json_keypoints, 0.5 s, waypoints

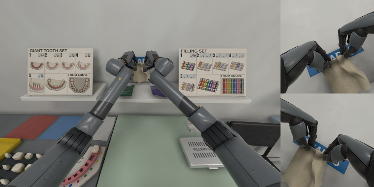R 836 -40 1290, 77 26 -58, 57 11 81, 0, tips 16 36 125, 24 51 125, 6 52 125, -14 43 56. L 836 33 1289, 74 -35 -57, -59 5 -81, 0, tips 17 -34 124, 24 -51 125, 6 -51 125, -14 -43 57. Base. Head 0 30. Camera 141 0 1451, 87 0 -50, 0 -100 0
{"right": {"points": [743.0, -70.8, 1359.8, 830.0, -40.9, 1282.1, 841.5, -38.7, 1298.4], "thumb": [16.3, 36.2, 125.0], "index": [23.8, 50.8, 124.9], "middle": [5.6, 51.5, 125.0], "ring": [-13.5, 42.6, 56.2]}, "left": {"points": [746.6, 75.8, 1357.0, 830.0, 33.9, 1281.0, 841.8, 32.9, 1297.1], "thumb": [16.6, -34.5, 124.4], "index": [23.8, -50.8, 125.0], "middle": [5.6, -50.6, 125.2], "ring": [-13.6, -43.1, 56.6]}, "base": [0.0, 0.0, 0.000], "head": [0.001, 0.522]}

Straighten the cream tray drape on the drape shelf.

{"right": {"points": [666.7, -66.1, 1264.0, 747.0, -35.8, 1179.6, 759.8, -33.7, 1194.8], "thumb": [19.4, 60.4, 116.2], "index": [22.9, 41.3, 120.5], "middle": [5.6, 42.2, 120.0], "ring": [-13.4, 42.2, 56.9]}, "left": {"points": [669.3, 82.1, 1262.5, 746.5, 40.0, 1180.3, 759.5, 39.0, 1195.5], "thumb": [18.8, -55.8, 116.7], "index": [22.9, -38.8, 120.3], "middle": [5.6, -40.9, 119.4], "ring": [-13.5, -43.2, 56.6]}}
